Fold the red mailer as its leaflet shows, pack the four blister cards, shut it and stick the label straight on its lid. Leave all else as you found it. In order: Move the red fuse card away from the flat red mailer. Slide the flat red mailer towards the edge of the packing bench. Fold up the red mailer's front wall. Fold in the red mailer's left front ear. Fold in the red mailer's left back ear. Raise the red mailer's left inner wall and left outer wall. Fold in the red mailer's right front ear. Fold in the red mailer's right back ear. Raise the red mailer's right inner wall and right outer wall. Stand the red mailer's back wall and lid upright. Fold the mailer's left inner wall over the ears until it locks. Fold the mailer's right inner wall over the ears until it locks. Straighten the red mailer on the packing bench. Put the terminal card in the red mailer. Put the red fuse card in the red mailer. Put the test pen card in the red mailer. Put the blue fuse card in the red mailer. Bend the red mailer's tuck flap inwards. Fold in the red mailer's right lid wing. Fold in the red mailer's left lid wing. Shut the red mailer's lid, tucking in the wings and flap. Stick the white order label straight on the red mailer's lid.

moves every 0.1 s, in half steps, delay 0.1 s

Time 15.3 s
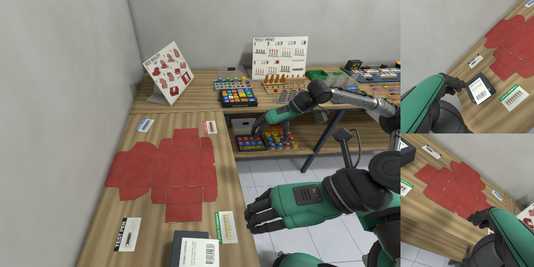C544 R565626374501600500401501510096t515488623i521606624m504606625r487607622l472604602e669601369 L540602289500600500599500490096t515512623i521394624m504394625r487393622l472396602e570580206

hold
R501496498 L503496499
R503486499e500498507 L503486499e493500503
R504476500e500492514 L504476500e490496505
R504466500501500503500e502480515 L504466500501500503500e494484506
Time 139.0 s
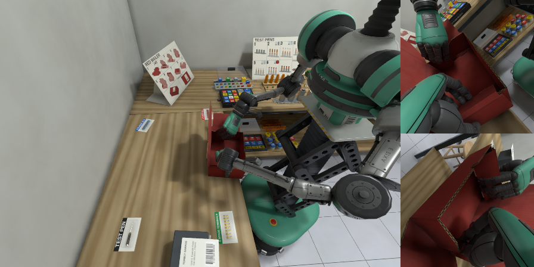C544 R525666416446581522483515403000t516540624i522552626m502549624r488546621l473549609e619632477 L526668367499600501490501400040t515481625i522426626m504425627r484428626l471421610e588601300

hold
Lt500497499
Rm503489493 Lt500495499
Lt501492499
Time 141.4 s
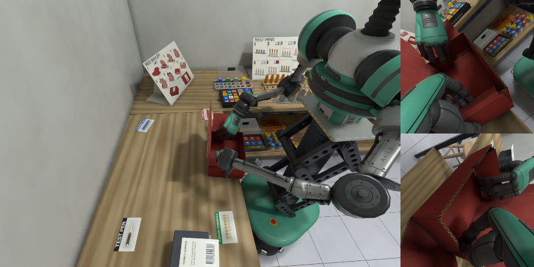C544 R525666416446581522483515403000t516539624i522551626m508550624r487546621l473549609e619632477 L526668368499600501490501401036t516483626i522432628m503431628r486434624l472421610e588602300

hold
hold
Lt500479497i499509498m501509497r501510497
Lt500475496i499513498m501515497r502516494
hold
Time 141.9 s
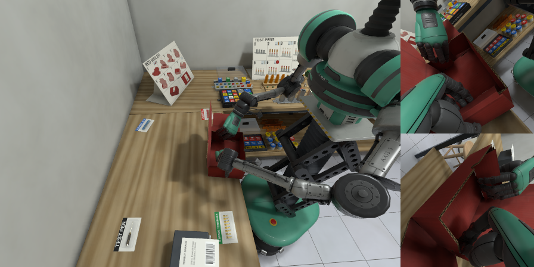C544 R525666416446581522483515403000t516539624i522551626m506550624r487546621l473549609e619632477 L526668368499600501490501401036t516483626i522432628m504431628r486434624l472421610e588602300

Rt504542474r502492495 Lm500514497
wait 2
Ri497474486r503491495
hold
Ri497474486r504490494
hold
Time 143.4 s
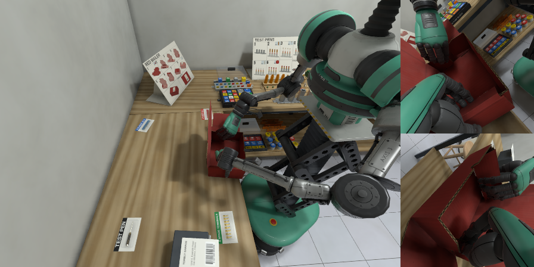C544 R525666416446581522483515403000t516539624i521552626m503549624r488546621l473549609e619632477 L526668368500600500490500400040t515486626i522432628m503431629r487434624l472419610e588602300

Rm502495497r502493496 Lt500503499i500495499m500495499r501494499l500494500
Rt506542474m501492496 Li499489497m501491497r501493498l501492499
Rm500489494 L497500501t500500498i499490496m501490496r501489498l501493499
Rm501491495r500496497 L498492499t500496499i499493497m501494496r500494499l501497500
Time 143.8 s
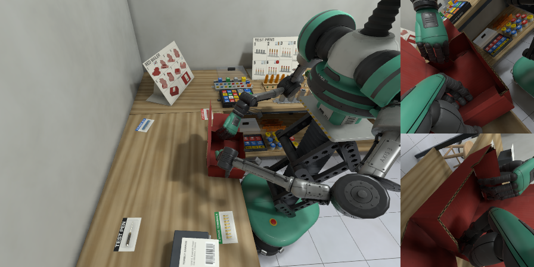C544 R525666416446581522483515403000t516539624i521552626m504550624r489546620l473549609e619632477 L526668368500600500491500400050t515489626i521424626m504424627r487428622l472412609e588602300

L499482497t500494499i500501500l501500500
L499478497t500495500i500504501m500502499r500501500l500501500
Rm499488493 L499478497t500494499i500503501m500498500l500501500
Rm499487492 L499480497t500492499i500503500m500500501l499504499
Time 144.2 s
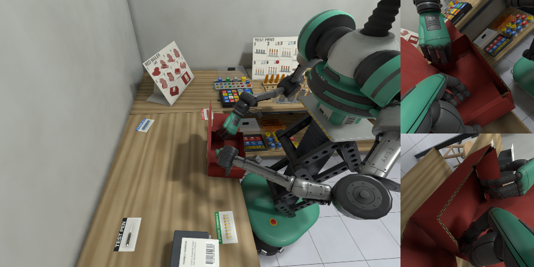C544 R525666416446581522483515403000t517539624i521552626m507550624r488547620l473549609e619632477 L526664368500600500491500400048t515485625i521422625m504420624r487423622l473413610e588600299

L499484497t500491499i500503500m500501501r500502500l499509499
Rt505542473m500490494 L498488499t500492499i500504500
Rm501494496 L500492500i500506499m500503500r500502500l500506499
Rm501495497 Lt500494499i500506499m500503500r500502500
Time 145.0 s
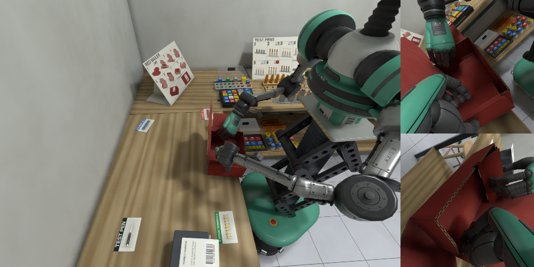C544 R525666416446581522483515403000t517540624i521552626m503549624r489546619l473549609e619632477 L526661367500600500491500400036t515477624i521427625m504424625r488428622l473426609e588599298

Rr500498499 Li500506499m500503500r500503500
Lt498512501i500499500m500486501r500487500l501494500
Lt496526501i500499500m500480502r500481501l503488499
Lt495529500m500480502r500481501l501483497
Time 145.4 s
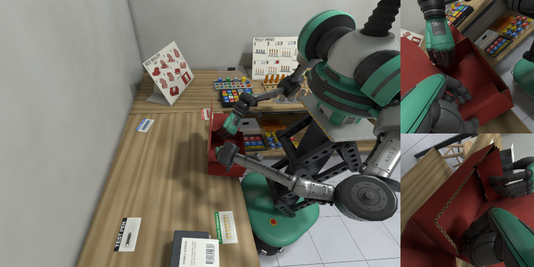C544 R524666416446581522483515403000t517540623i521553626m503549624r488546619l473549609e619632477 L526661367500600500491500400042t515480625i521428625m504419626r488423622l473424609e588599298

Lt495527497m500480499r499481499l499483496
Lt496523494m500480497r499480497l496484495
Lm500480496r499481496l496485494
Lm500480494r499481494l496485493
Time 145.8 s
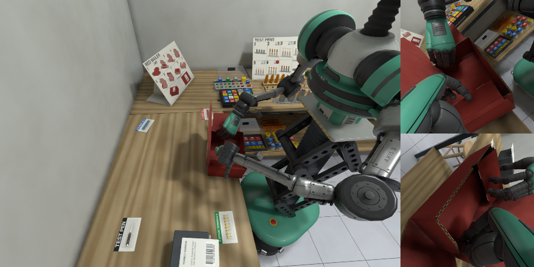C544 R524666416446581522483515403000t517540623i521553626m503550624r488546620l473549609e619632477 L526661367500600500491500400090t509515622i521427625m504392625r487397621l472403604e588599298

Lm500485495r499485494l497489494
Lm500489496r499488496l498492495
Lm500493498r499492497l498494496
Lm500494499r500494498
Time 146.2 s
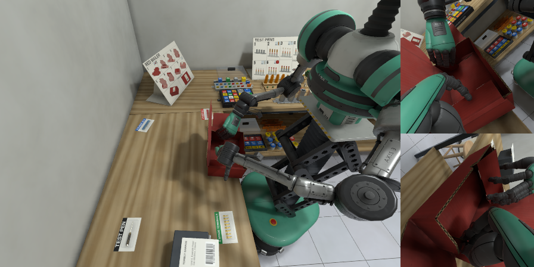C544 R524666416446581522483515403000t517540623i521553626m503550624r488546620l473549609e619632477 L526661367500600500491500400096t508520619i521427625m504373619r485378615l468389597e588599298

Lr500496498
hold
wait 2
L503500499
hold
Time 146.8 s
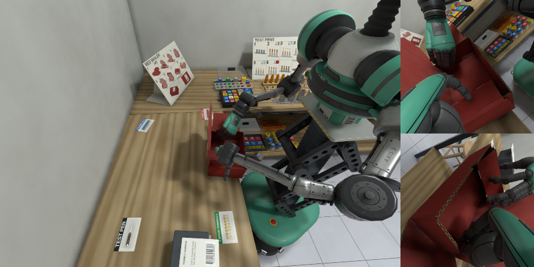C544 R524666416446581522483515403000t517540623i521553626m503550624r488546620l473549609e619632477 L526661367500600500491500400096t508520619i521427625m504368619r485373612l467385595e588599298

hold
hold
R500502500 L503500499496484502500
R500504500 L507500500494470506500
L510498499494464506500
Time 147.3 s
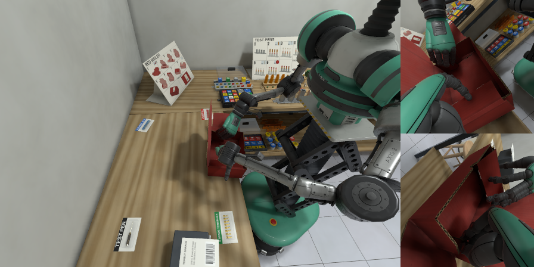C544 R524666416446581522483515403000t517540623i521553626m503550624r488546620l473549609e619632477 L527661367499600498499498400096t508520619i521427625m504368619r485373612l467385595e591598296

R500504500 L510498499494464506500
R498506499 L509500501494464506500i500501500
L509500501494464506500
R499506502 L506498501493466507500
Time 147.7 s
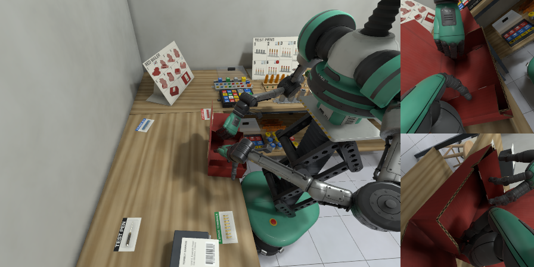C544 R525667415446581522483515403000t517540623i521553626m503549624r488546619l473549609e619632477 L529661367496600493526494404096t508520619i521426625m504368619r485373612l467385595e596597291

R498508503i497472485m502493497r501499500 L508498503491466506500
L508500503491464506500e509498494
R496510502 L507500504491464506500
Rm501491495 L507500504491466506500
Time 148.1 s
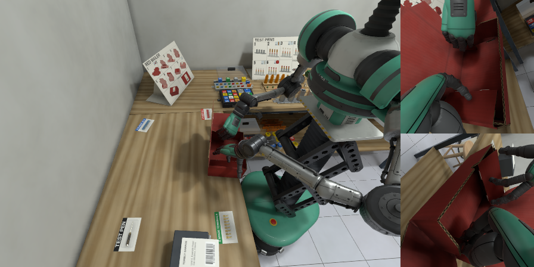C544 R525667416446581522483515403000t517540623i521553626m504549624r489546620l473549609e619632477 L531660367493599485551491415096t508520619i521426626m504368619r485373612l467385595e598597290

R497512501t504542474m501490494r499500500 L506500506491466506500
L506500506491466506500
R498514503i496473486m499487492 L505500508492466509500
Rt505542473i496474487m497484490r500498499 L505502508492464509500
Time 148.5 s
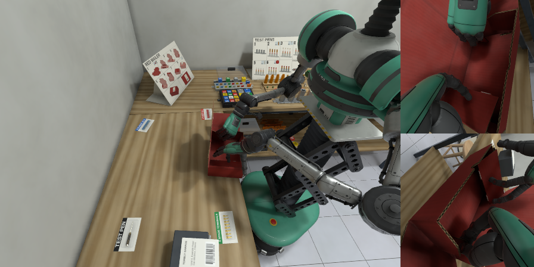C544 R524667415445581522483515403000t517540624i522552626m508549624r488546620l473549609e619632477 L532660368493597478572489431096t508520619i521426625m504368619r485373612l467385595e599602293

R498516503m498486491 L505502508494464510500
R498518503t505542473m500490494 L504502505495466511500
R498518503 L504504505499468513500
R498520503m500492495 L505506503506472518500
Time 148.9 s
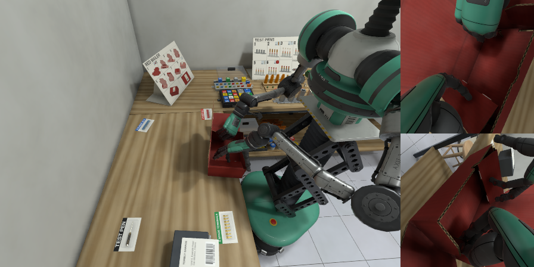C544 R525667415445581522483514403000t517540624i522552626m504549623r488545620l473549609e619632477 L534660369491596472588494453096t508520619i521426625m504368619r485373612l467385595e600608297

Rt505542474i496472485m501491495r501498499 L506508501510478522500
R498522503 L504508500511488524500
L503508499510494522500
R497522505 L500508500508498517500
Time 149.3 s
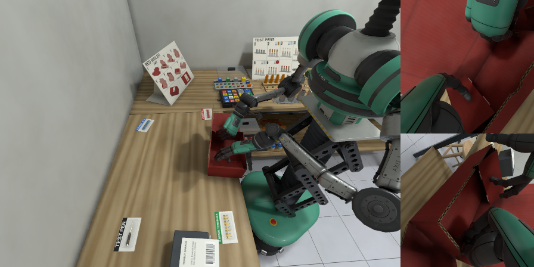C544 R525667415445581522482514403000t517540624i521552626m502548623r488545619l473549609e620632477 L535661370479595478593513466096t508520619i521427625m504368619r485373612l467385595e606611296

L498506499505500510500
L498504499503500507500
hold
hold
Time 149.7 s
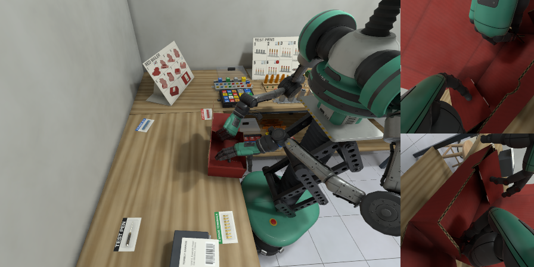C544 R525667415445581522483514403000t517540624i521552626m502548623r488545619l473549609e620632477 L535662370471594481592522468096t508520619i521427625m504368619r485373612l467385595e609611295

hold
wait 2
L493504500
hold
hold
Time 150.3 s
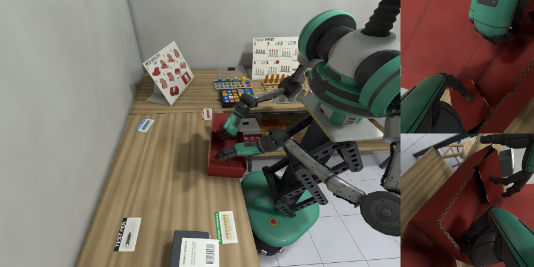C544 R525667415445581522483514403000t517540624i521552626m502548623r488545619l473549609e620632477 L535662370471594481592522468096t508520619i521428625m504368619r485373612l467385595e609611295

hold
Lt502489504
Lt504480505
hold
Lt502490501
Lt502496501
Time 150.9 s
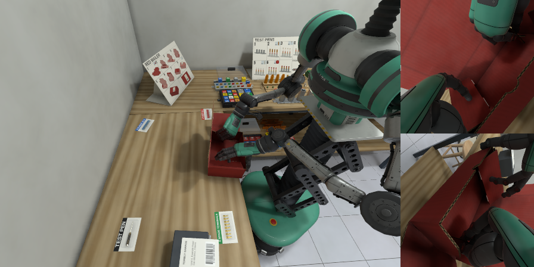C544 R525667415445581522483514403000t517540624i521552626m502548623r488545619l473549609e619632477 L535662370471594481592522468092t511505623i521427625m504368619r485373612l467385595e609611295

Lt501499500
hold
Lt501497500
Lt501495501i500499500
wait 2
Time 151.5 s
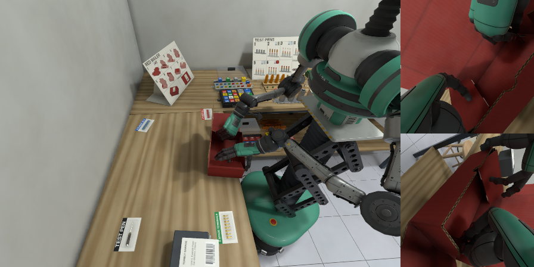C544 R525667415445581522483514403000t517540624i521552626m502548623r488545619l473549609e619632477 L535662370471594481592522468091t512504623i521427625m504368619r485373612l467385595e609611295

Lt504488501
Lt505490501
Lt504491501
Lt502495501
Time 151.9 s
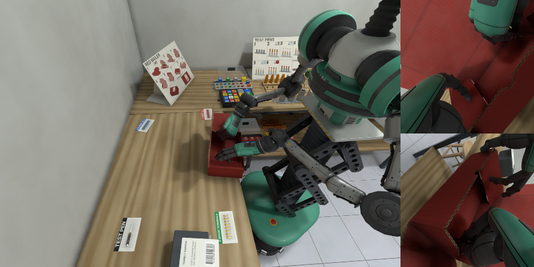C544 R525667415445581522483514403000t517540624i521552626m502548623r488545619l473549609e619632477 L535662370471594481592521468087t514500624i521427625m504368619r485373612l467385595e609611295

Lt500496501
hold
hold
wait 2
R497516505 L494504501498500496500
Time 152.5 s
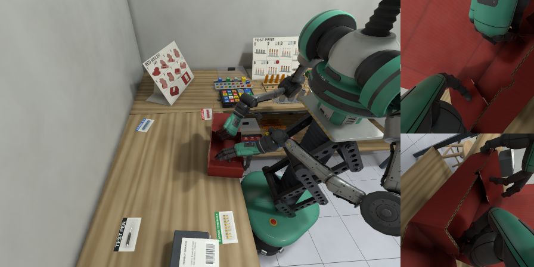C544 R525667415445581522483514403000t517540624i521552626m502548623r488545619l473549609e619632477 L535662370471594481592521468087t514500624i521427625m504368619r485373612l467385595e609611295

R496508502 L494504501496500495500
R496500500 L494506501494500494500
R496496500 L496506502493500493500
R496494500 L498508503489502488500e476500511
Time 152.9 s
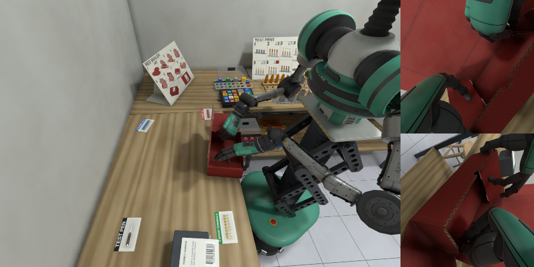C544 R524667415446581522483515403000t517540624i521553626m502548624r488545620l473549609e619632477 L534663370476594477593516467087t513499624i521426625m504368619r485373612l467385595e607612297

R498496499 L498510503484502483500t501496501
L496512502481502481500t502495501
L497514501480500483500t503493501
L499514502481500488500
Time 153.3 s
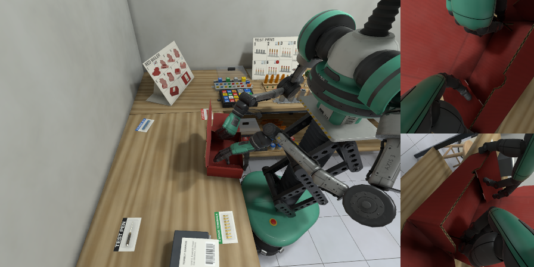C544 R524666415446581522483515403000t517540624i521553626m502549624r488545620l473549609e618632476 L534665370487593465594499465085t515497625i521426625m504368619r485373612l467385595e600613302

L500512500484500492500t501494500
L498508499487498494500t500496500
L498506499489498495500
hold
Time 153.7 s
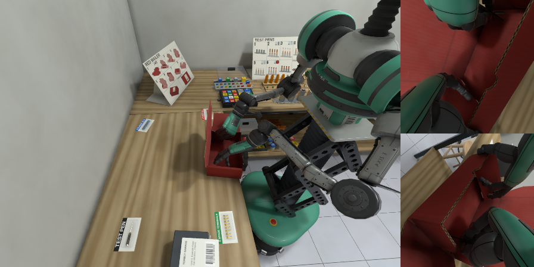C544 R524666415446581522483515403000t517540624i521553626m502549624r488546620l473549609e619632476 L534666370492589455594491466082t515495625i521426625m504368619r485373612l467385595e597614306

hold
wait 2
R503500499
hold
Lt501497500
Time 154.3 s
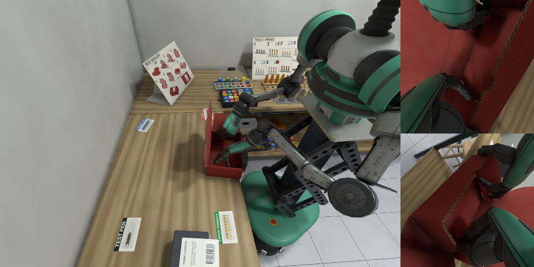C544 R524666415446581522483515403000t517540624i521553626m502549624r488546620l473549609e619632477 L534667370492589454594491466082t515494625i521426625m504368619r485373612l467385595e597614306

Lt502495500
Lt503493500
Lt503493500
L499504497497502501500
L497508493493508503500t501495500
Rt504541474 L496510491492508505500
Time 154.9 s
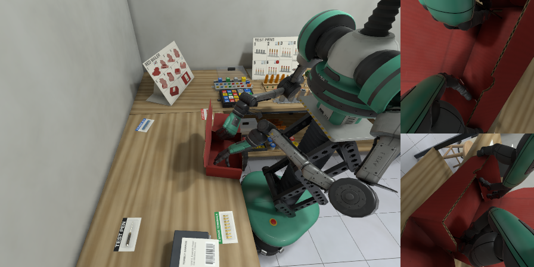C544 R524666415446581522483515403000t517540624i521553626m502549624r488546620l473549609e619632477 L534667369491588453593491465078t517491625i521426625m504368619r485373612l467385595e597614306

L497508489494506506500
L499506490494502506500t500498500
L500506493495502504500t500499500
hold
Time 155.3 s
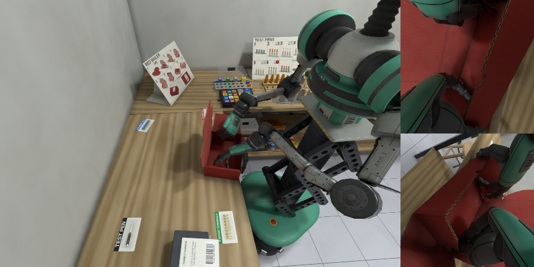C544 R524666415446581522483515403000t517540623i521553626m502549624r488546620l473549609e619632476 L534668367485585450592493461076t517488625i521425625m504368619r485373612l467385595e598614305

Lt500499500
hold
hold
Rm503490494 Lt498517499i500501500
Lt496523498i500501500
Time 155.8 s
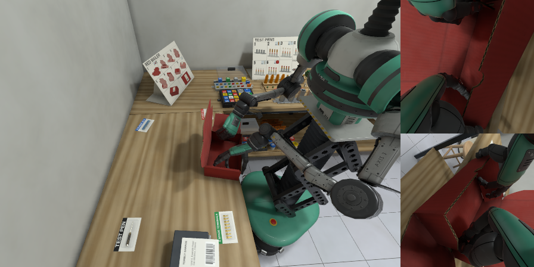C544 R524666415446581522483515403000t517540623i521553626m502549624r488546620l473549609e619632477 L534669367485585449592493461079t517491625i521426625m504368619r485373612l467385595e598614305

Lt496525496i499500500
Lt497521494i500499500
Lt498514495i500499500
Li501500500
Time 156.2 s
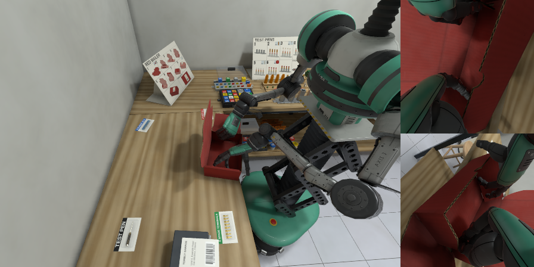C544 R524666415446581522483515403000t517540623i521553626m503549624r488546620l473549609e619632477 L534669367485585449592493461096t513520620i521425625m504368619r485373612l467385595e598614305

hold
hold
Li499500500
Lt500501499
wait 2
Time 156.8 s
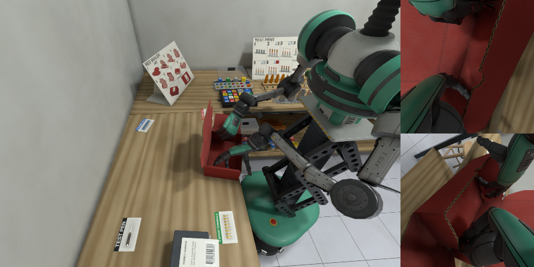C544 R524666415446581522483515403000t517540623i521553626m503549624r488546620l473549609e619632477 L534669367485585449592493461096t512523618i521425625m504368619r485373612l467385595e598614305

hold
L499502494505512503500t500499501
L497504489510526506500
Rt503541475m502489493 L498504487514532504500t500500501
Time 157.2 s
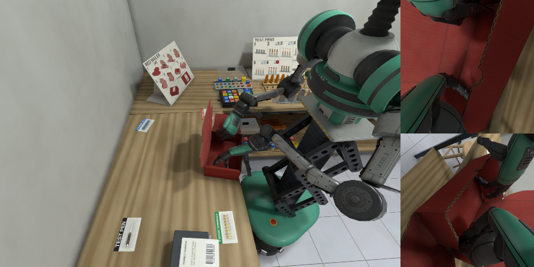C544 R524666415446581522483515403000t517540623i521553626m503549624r488546620l473549609e619632477 L533669367478586454588497452096t512522619i521425625m504368619r485373612l467385595e600612301

L498504487515534502500t500501499
L498504487516532501500
L497502489515532498500
L496502488514532492500
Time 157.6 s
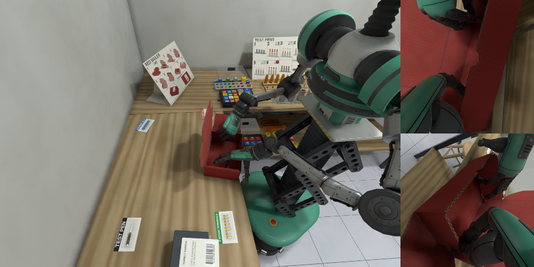C544 R524666415446581522483515403000t517540624i521552626m506549624r488546620l473549609e619632477 L532670365468590470573504432096t512523618i521425625m504368619r485373612l467385595e605604291

L493502489514532490500t500499501
L493502489512532489500
L494500491510532487500t500500501
L494500491508532486500t500501499
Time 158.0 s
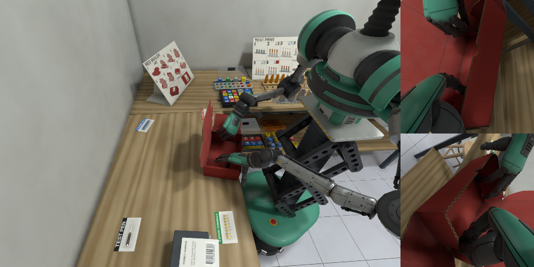C544 R524666415446581522483515403000t517540624i521552626m506549624r488546620l473549609e619632477 L531670364471595486555505417096t512521619i521424625m504368619r485373612l467385595e603595286

L493498493507532485500
L491498492505532484500e456450499
L491500492504532486500t500501500
L488500493502532485500t500499501
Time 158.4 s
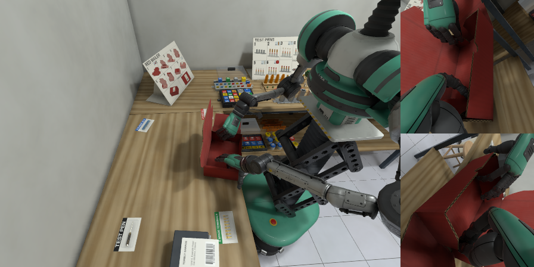C544 R524666415446581522483515403000t517540624i521552626m506549624r488546620l473549609e619633477 L530670363478598496534504406096t512523618i521424625m504368619r485373612l467385595e595586285

L490498494502532485500t500500501
L490498496501534487500t500502499
L491500499500534486500
L492500502498532485500
